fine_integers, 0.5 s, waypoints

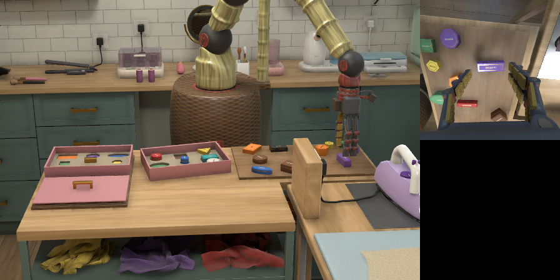R 522 424 71, -1 -2 -100, 98 19 -1, 85. Camera 2557 -9 829, -94 0 -34, 0 100 -1
52248,42445,7144,19907,24240,-303,8475

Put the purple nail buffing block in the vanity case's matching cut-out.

52358,42788,6617,19937,24261,-149,8474
